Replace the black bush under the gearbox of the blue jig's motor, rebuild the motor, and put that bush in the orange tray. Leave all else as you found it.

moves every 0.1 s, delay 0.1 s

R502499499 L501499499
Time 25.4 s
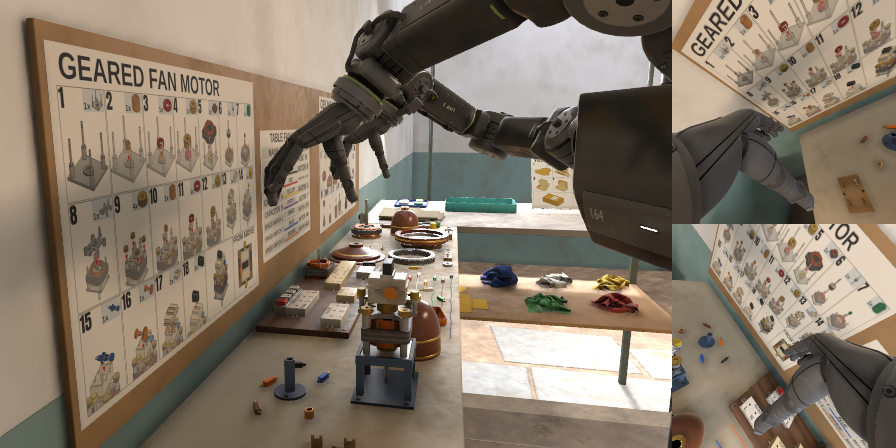C511 R513523514500600500401500490080t513490603i518589604m503590605r489590602l476588586e592505560 L493521417500600500599500511081t513510603i518411604m503410605r489410602l476412586e557467355

B499500495
B498500481
B495501463
B493502447
B492502437
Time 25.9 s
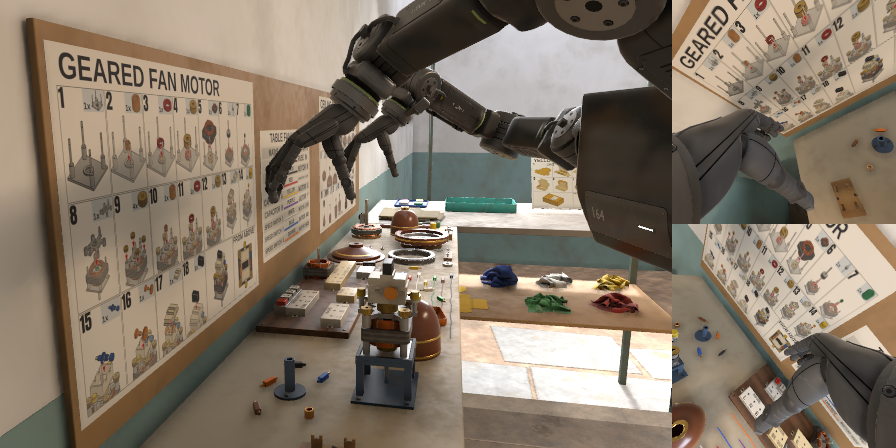C511 R520523522501600500400501497080t513490603i518589604m503590605r489590602l476588586e599505562 L493521426500600500600500504081t513510603i518411604m503410605r489410602l476412586e554467359

B492502433
L501500498 B492502436
B493501445
B494501459
B497500477
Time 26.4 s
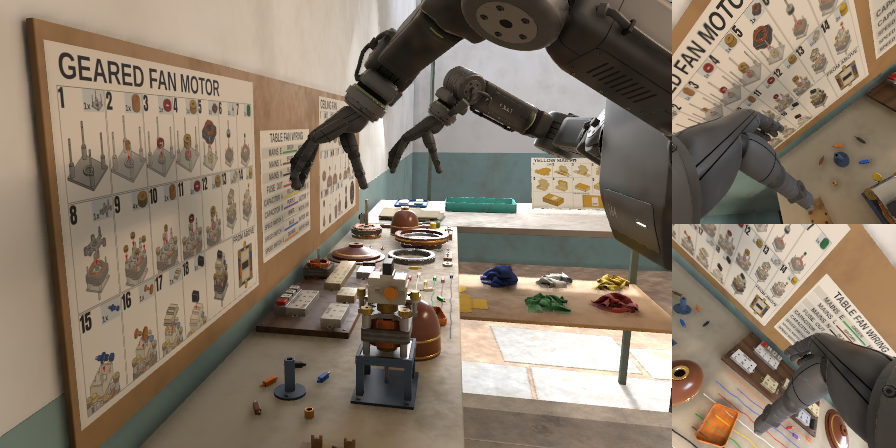C511 R546523543500600500402500518080t513490603i518589604m503590605r489590602l476588586e632505565 L499521456500600500598500482081t513510603i518411604m503410605r489410602l476412586e544467377

hold
hold
hold
hold
hold
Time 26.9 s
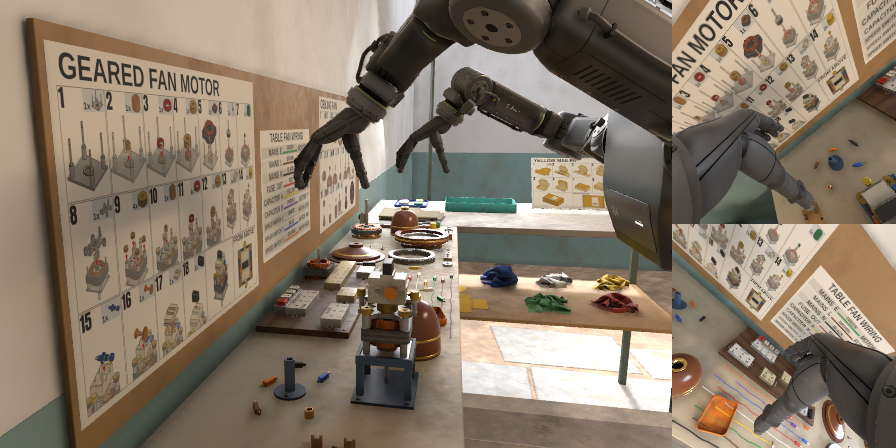C511 R548523545500600500402500521080t513490603i518589604m503590605r489590602l476588586e638506565 L499521459500600500598500480081t513510603i518411604m503410605r489410602l476412586e542467381

hold
hold
R501500499
hold
hold
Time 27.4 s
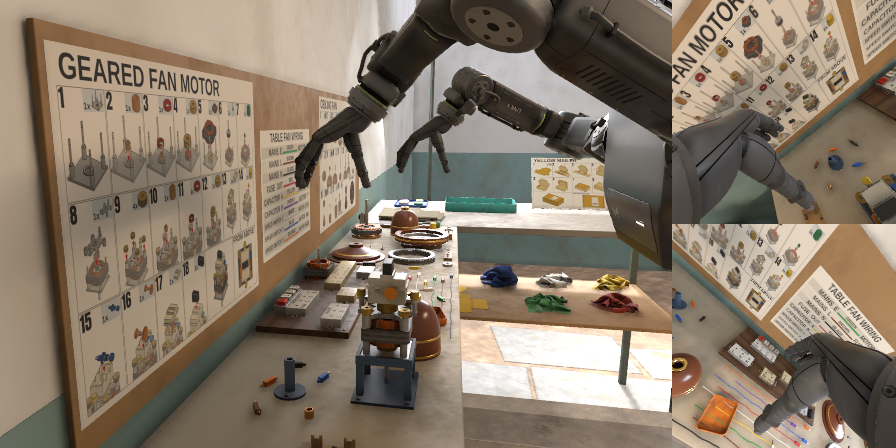C511 R549523545500600500402500521080t513490603i518589604m503590605r489590602l476588586e638505565 L500521459500600500598500480081t513510603i518411604m503410605r489410602l476412586e542467381

hold
hold
Li499500500m500507500r500502500
Li497500500m500525495r500521501l501508504
Li496500500m501545478r501546487l503534504
Li496500500m502543461r502550465l506552486
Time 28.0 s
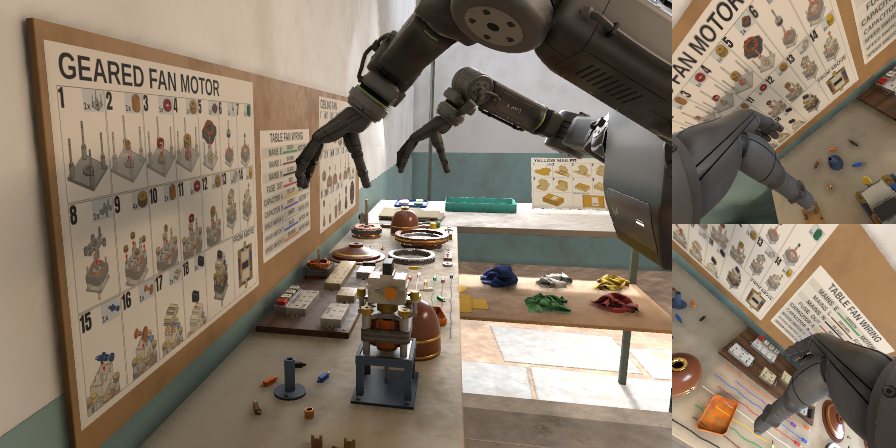C511 R549523545500600500402500521080t513490603i518589604m503590605r489590602l476588586e638505565 L500521459500600500598500480081t513510603i517411604m503420605r489416603l477414587e542467381

Lm501526464r502533455l505544465
Lm500508479l503521463
Lm500502494l500503477
Lm500501498r500500496
Lr500500498l500500497
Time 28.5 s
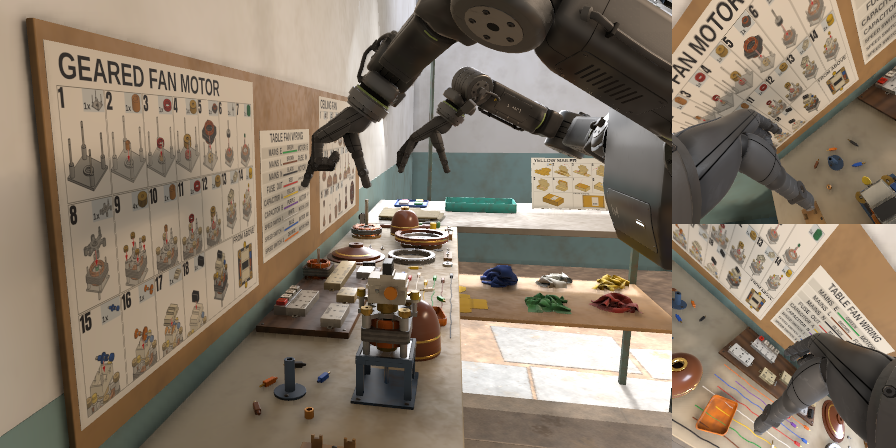C511 R549523545500600500402500521080t513490603i518589604m503590605r489590602l476588586e638505565 L500521459500600500598500480060t513511603i513412604m505463564r492466558l482468554e542467381

Rr500498500
Ri501500500m501500500r500479500l501492504
Ri502500500r501454487l503466504
Rm502500500r502450465l506448486
Rr502467455l505456464
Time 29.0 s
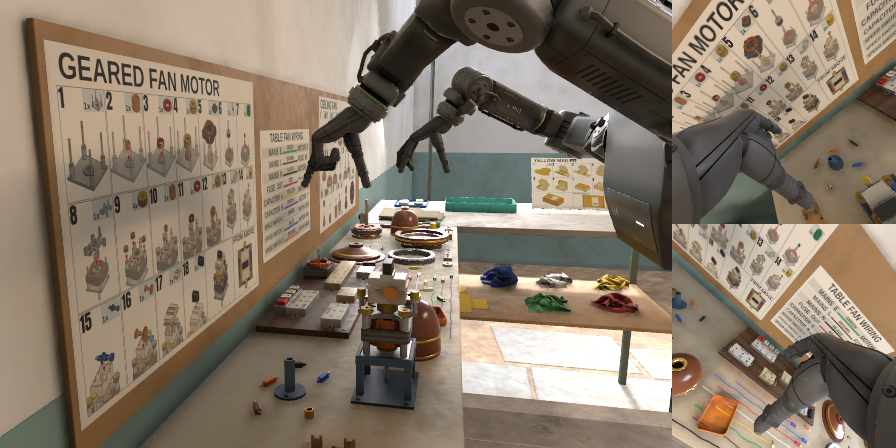C511 R549523545500600500402500521080t513490603i519589604m504590605r490555597l478565592e638505565 L500521459500600500598500480060t513511603i513412604m505464563r492466556l482468551e542467381

Rr501490469l503479463
Rr501499486l500497477
Rr500500496
R501501497l500501497 L501500499500501500500t500497501i500503501
R498506490498500501500r500500499 L502504500500503500500t500492501i500508498
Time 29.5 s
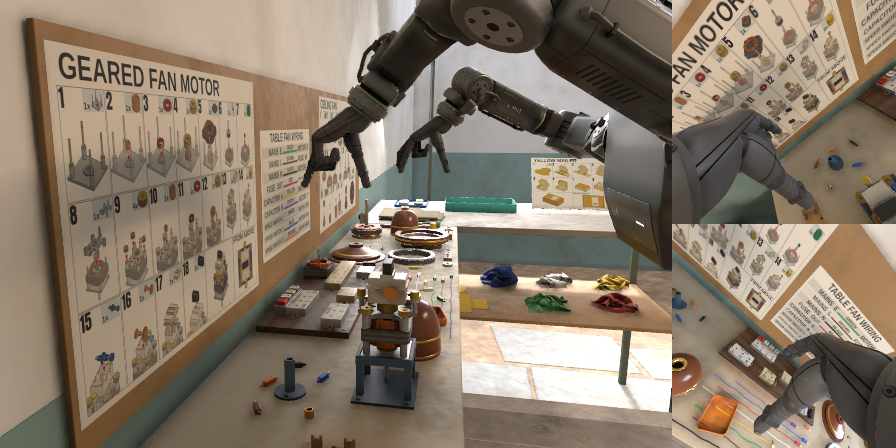C511 R549523545500600500402500521080t513489603i520589604m505590605r492534556l482533551e638505565 L500521459500600500598500480060t513511603i513412604m505464563r492466556l482468551e542467381

R495513481495500501500e492511502 L504509501500507500500t500489497i500512493
R489523467490500502500e487515501 L506517503501513500500t500488492i500512488
R485532455486500503500e483517500 L507523504501518499500t500489487i500510488
R482538447482500504500e481522499 L508525505501522499500t500490489i501510493
R481541444479500505500e482526498 L508525505501524499500t500489493i501511497
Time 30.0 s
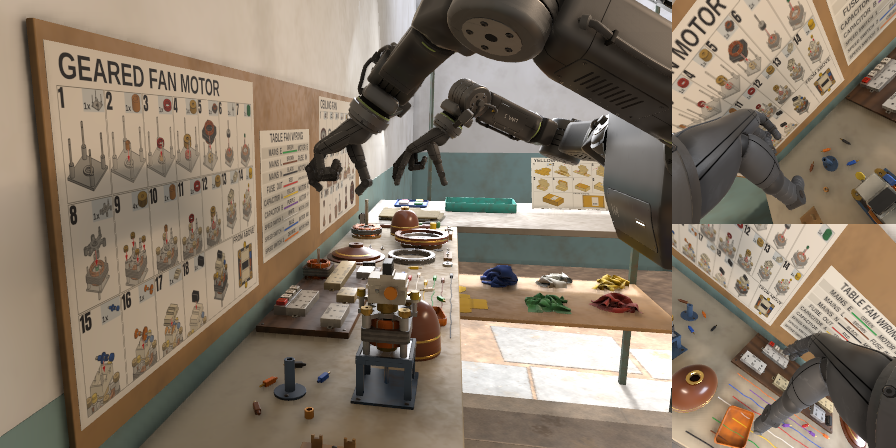C511 R545530535498599490402500521080t513489603i520589604m505590605r492534556l482533550e635509565 L501526461500600500594500466034t513494595i513431593m505464563r492466556l482468551e541470379

R481541445476500505500e484529497 L508522505501525499500t501489497i501505499
R482540447474500506500e487534495 L507521505501525499500t500494499i500505500
R484539450473500506500 L507519504501525499500i500504500
R484539452473500506500 L506519504501525499500
R484540453473500506500 L506518503501525499500
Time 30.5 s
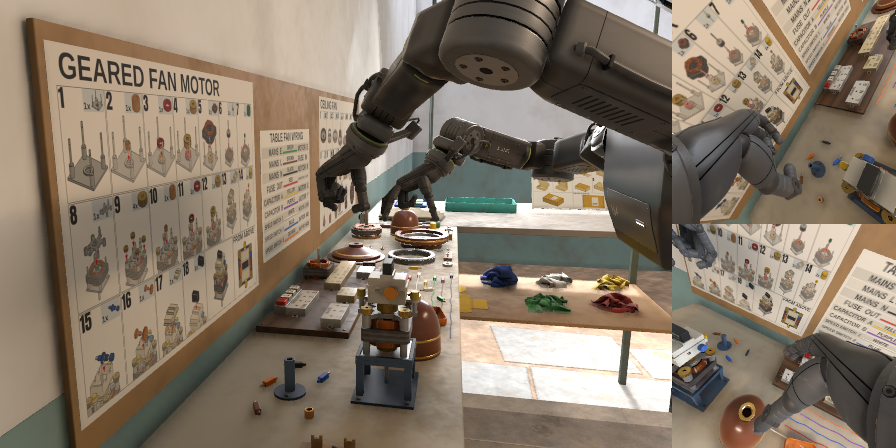C511 R537546514492591459402500521080t513489603i520589604m505590605r492534556l482533550e629520564 L504535463502600500578498437018t513483590i514441591m505464563r492466556l482468551e538477375

R484541452473501506500 L505517503501524500500t501497500
R483545450474501506500 L505517503501524500500t501500500i500501500
R483548448475501505500 L506517503501525499500t501495499i501506498m500499498r500500499l501499498
R483551448477501505500 L506517503501525499500t500498500i500500501m500499500r500500499l501500499e494522499
R484551450480501504500 L506517503501525499500t500496499i500503499m500500499l500500499e494524501
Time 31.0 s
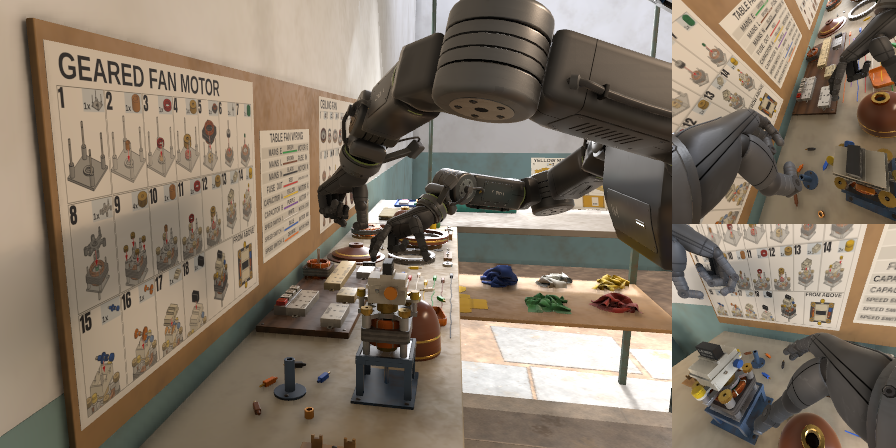C511 R530562495486571431402500521080t513489603i520589604m505590605r492534556l482533550e625538558 L506542465503600500553498415013t514480590i515445591m505463562r492466555l482467550e536485373

R487547460484501504500 L505518503501525499500t500500501i499497501m500500501r500500501l500500501e494525503
R492539471489501503500 L506519504501525499500i500498500e494527505
R496525484 L506520505502525499500e495527505
L507522505501525499500e495530508
L508524506501525499500e496531509
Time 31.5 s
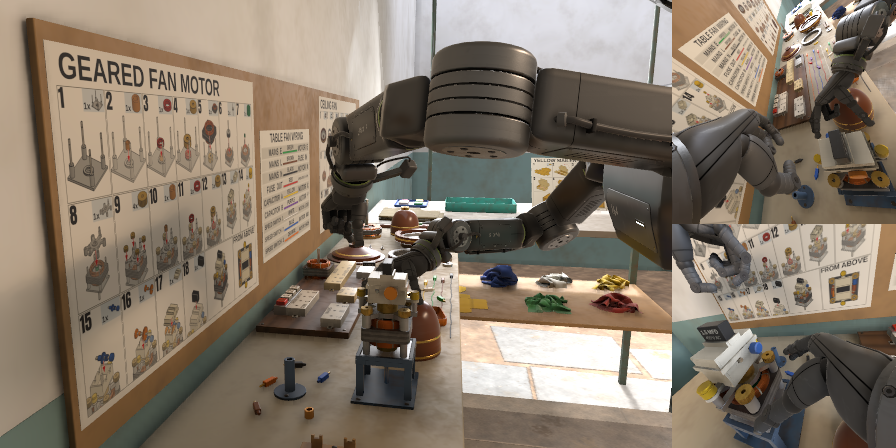C511 R525577482482556419402500521080t513489603i520589604m505590605r492534556l482533550e623555547 L507549467504600500522499402014t514479591i514442591m505463562r492466556l482467550e534494374

R500501499500500500500 L508526506501524499500e496532513
L507526505501522500500e497528513
L506525504501518500500
L504523502
L503521501500506500500
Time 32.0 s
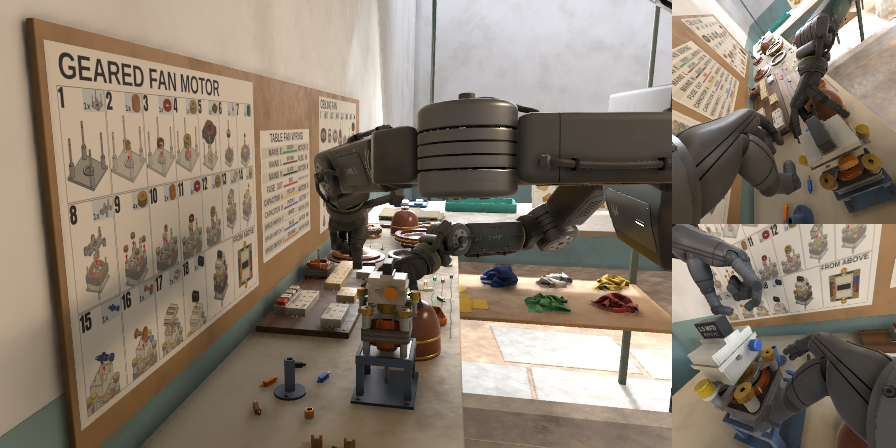C511 R525578481482556419402500521080t513489603i520589604m505590605r492534556l482533550e622556547 L510559469505600499492499400014t514479591i514442591m505463562r492466556l482467550e532505378

L502515499
hold
L501503499
hold
hold
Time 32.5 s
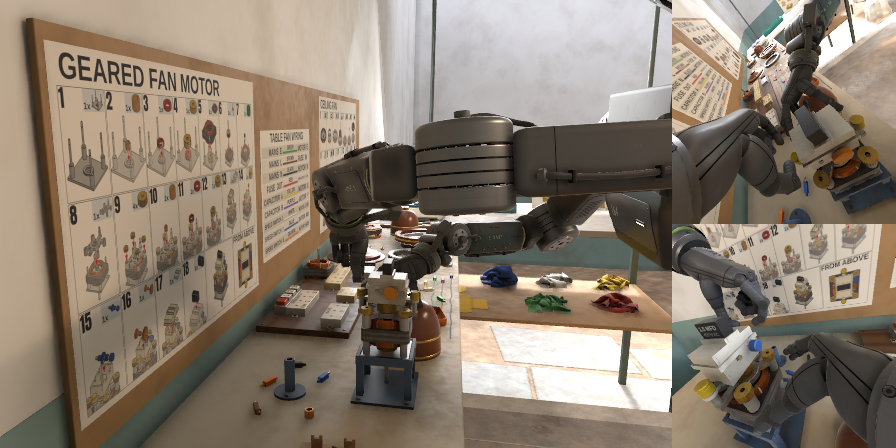C511 R525578481482556419402500521080t513489603i520589604m505590605r492534556l482533550e622556547 L510564469505600499489499401014t514479591i514442591m505463562r492466556l482467550e532509379

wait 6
R502499499 L502499498
hold
hold
hold
R501500498
R500503494 L501504499
R499506488 L502509499
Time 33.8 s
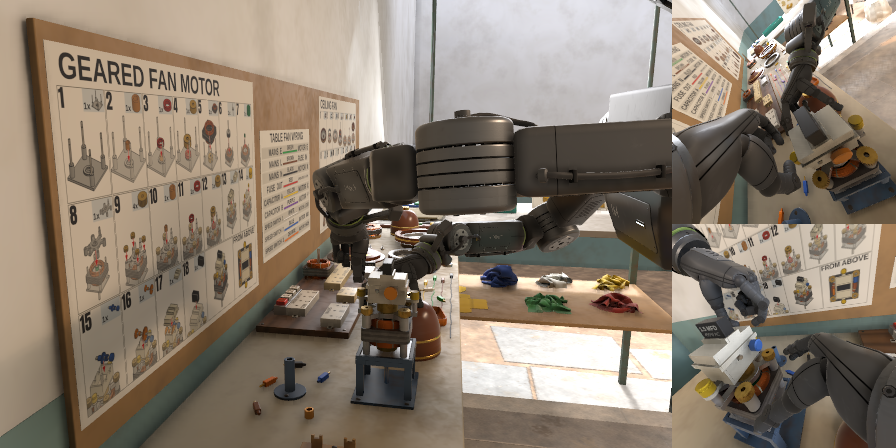C511 R525577481482556419402500521080t513489603i520589604m505590605r492534556l482533550e623556547 L510564469505600499489499401014t514479591i514442591m505463562r492466556l482467550e532509379

R497510482 L502516498
R496513478 L502519498
R496514478 L502518498
R497513480500499500500 L501514499
R498509486 L501508500
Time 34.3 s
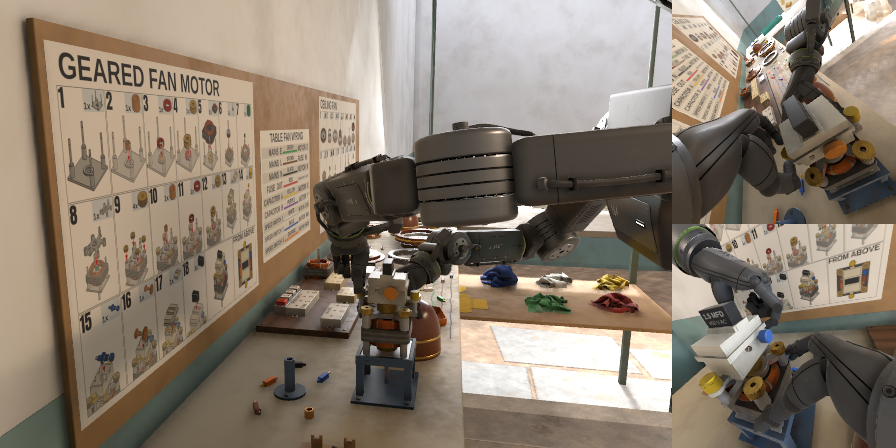C511 R524581475483556419402500521080t513489603i520589604m505590605r492534556l482533550e621561542 L511569469505600499489499401014t514479591i514442591m505463562r492466556l482467550e532512379

hold
hold
hold
hold
hold
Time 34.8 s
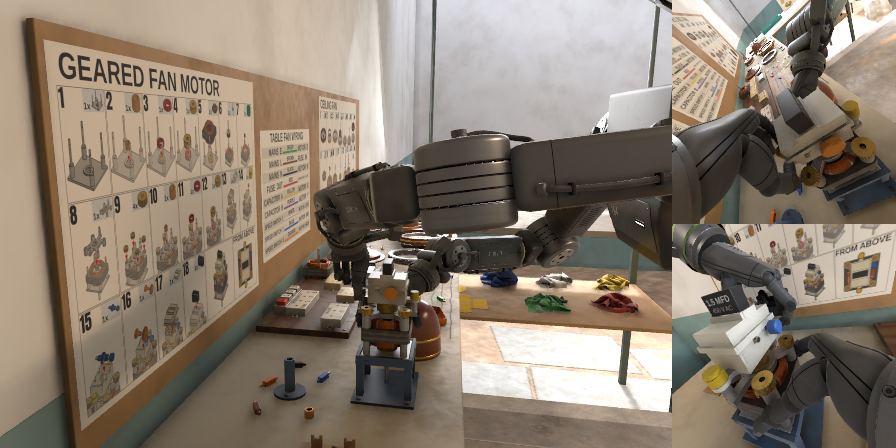C511 R523584472483556419402500520080t513489603i520590604m505590605r492534556l482533550e619563539 L511572469505600499489499401014t514479591i514442591m505463562r492466556l482467550e532513380

hold
Ri500496502m500497500
Rm500495500
Rm500495500
Ri500499500m500495500
Rm500495500
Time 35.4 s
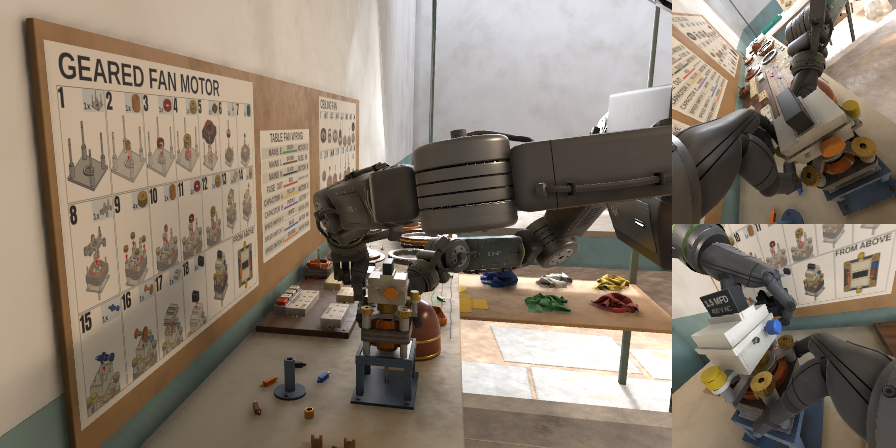C511 R523584473483556419402500520080t513488603i520589604m505585605r492534556l482533550e619563539 L510572469505600499489499401014t514479591i514442591m505463562r492466556l482467550e532513380

Rm500495500
Rt500510503i500496502m500497500r500500499
Rt500528505i500487504m500488500r500500498l501500498
Rt501545502i499478504m500479498r500500497
Rt502549499i499475504m499475497l501500498
Rr500500498l500500498
R502503496r500500498l500500498
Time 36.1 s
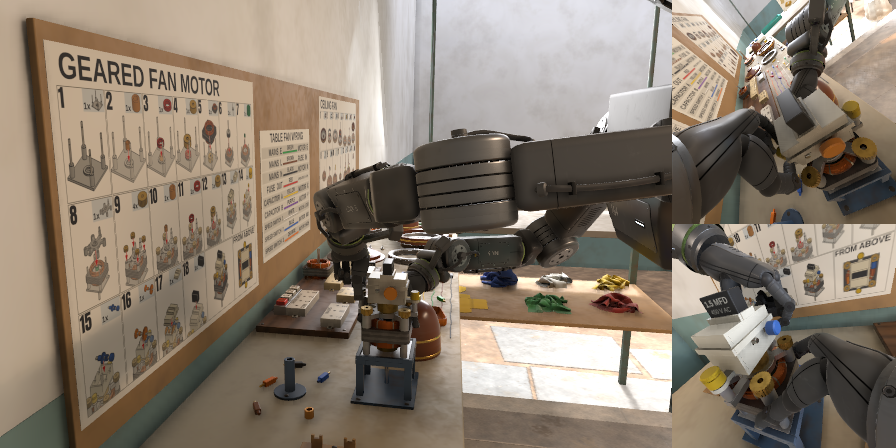C511 R523583473483556419402500520078t513493604i519587605m506582605r492534553l482533549e619562540 L511572469505600499489499401014t514479591i514442591m505463562r492466556l482467550e532513380

R504506496r500500498l500500498
R505508496t501546499r500500498l500500498
R505510496
R505510495t499546499r500500498l500501498
Rt500548498m499478497r500500498
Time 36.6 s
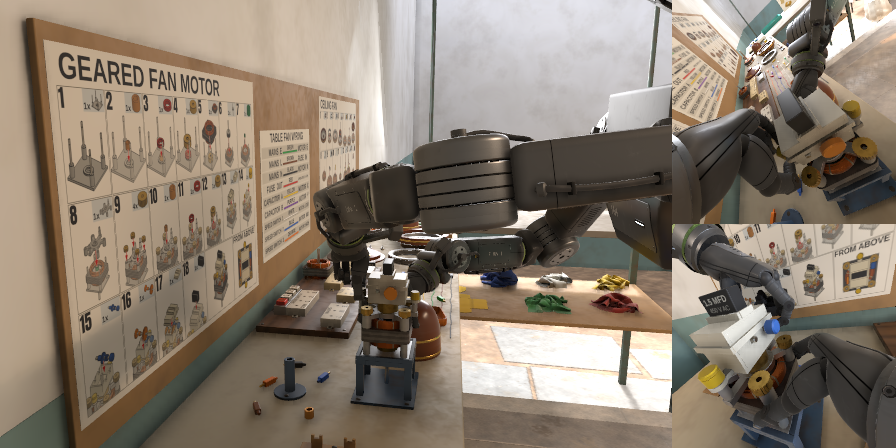C511 R523584473483556419402499520078t515493604i520587605m506581605r492534550l482533546e620562540 L511572469505600499489499401014t514479591i514442591m505463562r492466556l482467550e532513380

hold
hold
Rr500501499l500501499 Lt500495499i500505500
L500499497
Li500505500
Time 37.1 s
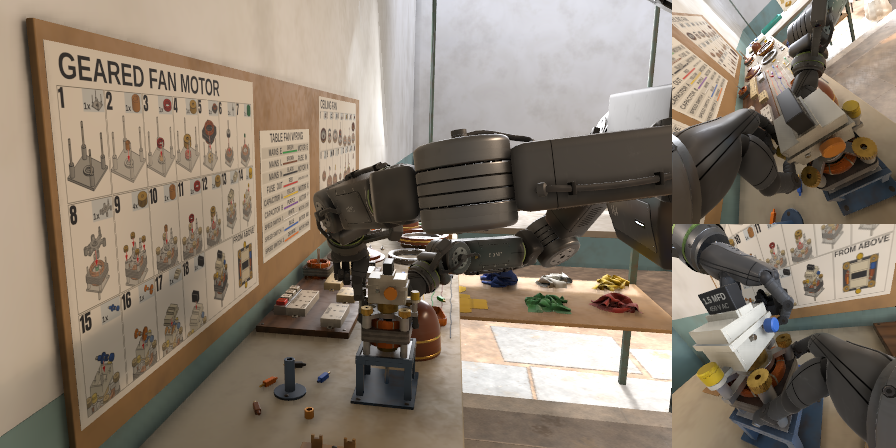C511 R523584473483555419402499520078t516494605i521588605m507582605r492534548l482535544e620562540 L511572469505600499489499401011t514477591i514444592m505463562r492466556l482467550e532514380

Li501505500
Rr499501499l500500499 Li501505500
Lt500499501i500501500
Lt501498500
Lt501497500i500499499
Lt500496500
Lt500495497i501508496m500500499r500500499l500500499
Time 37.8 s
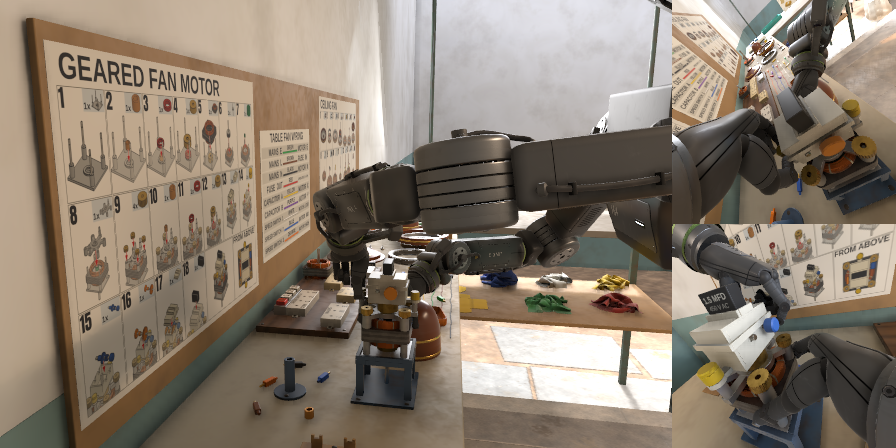C511 R523584473483556419402499520078t516494605i521588605m507582605r491536547l481535543e620562540 L510572469505600499489499401005t515472590i515447592m505463562r492466556l482467550e532514379

L501499499t501490494i502513493m500500497r500500497l500500498
L501497499i503513493l501500498
L501493499t501490495i502512494m500500497l501500498
L502491498t502488494i502513493m500500497r500500498l501500498
L501488498t502486492i501515492r500500498
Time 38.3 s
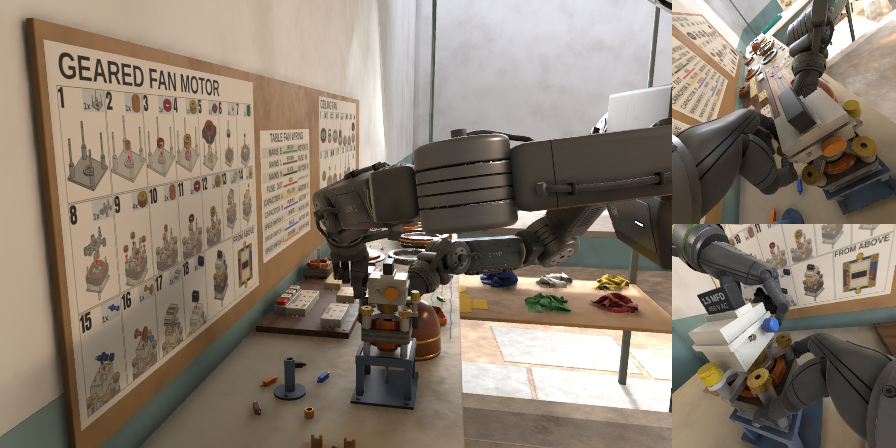C511 R523584473483555419402499520078t516494605i521588605m507582605r491536547l481535543e620562540 L510571469505600498489499401003t514472590i515450591m505463559r492466553l483467548e532513379

L501489498t502485492i503514492m500500497r500500498l500500498e500493499
L501491498t502484492i503515492r500500498l500500498e499494502
L501491498m500500498r500500498e499495502
L501491498t503485492i503515491m500500498r500500498l500500498e500495499
L501493499e500497500
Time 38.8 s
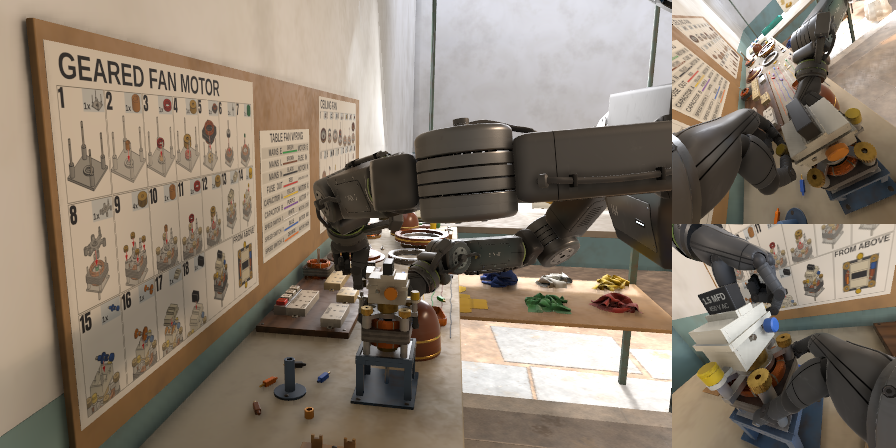C511 R523584473483556419402499520078t516494605i521588605m507582605r491536547l481535543e620562540 L511567469505600499489499401001t513471590i515451592m505463555r492467550l482467545e532511379

R504508495 Le500498501
L500497499m500499499r500499499l500499499
hold
hold
hold
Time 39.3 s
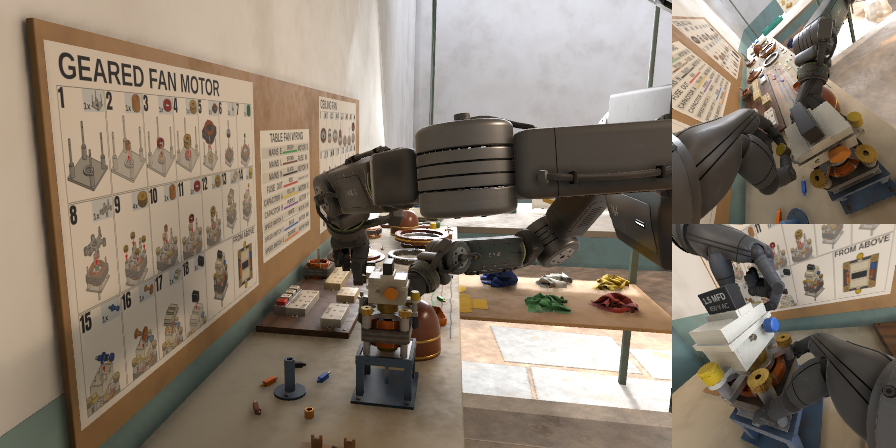C511 R523584473483556419402499520078t516494605i521588605m507582605r491536547l481535543e620562540 L510566469505600499489499401002t514471589i516451592m505462553r492466548l482466544e532510379

L501499498t504486493i503514492m500500499r499499499l500499499
L501496498t503488494i502512493
L502485496t503490495i502511494
L504472492t502491496i502510495r500499499
L511464480i502509495
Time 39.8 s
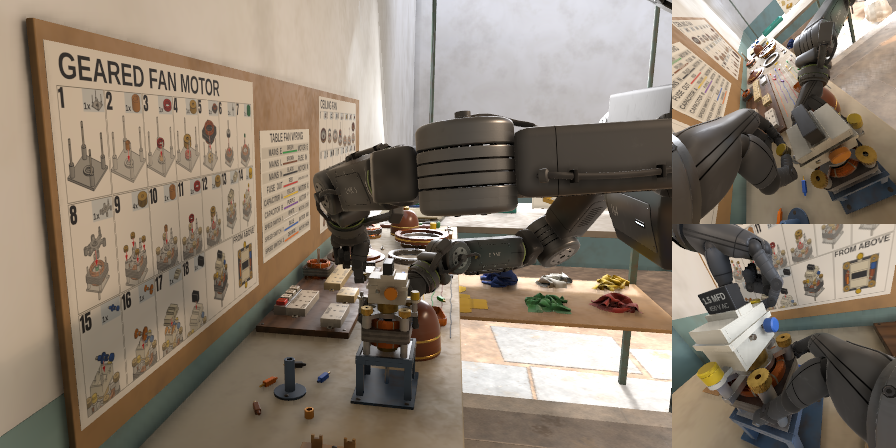C511 R523584473483556419402499520078t516494605i521588605m507582605r491536547l481535543e620562540 L511564469505600499489499401002t515471590i515451592m505462552r491465547l482465543e532509379

L519465466t502492496
L526481454t502491496e511485450
L530501446t502490495i502510494e515496444
L531523447e517505447
L528540451e517515455
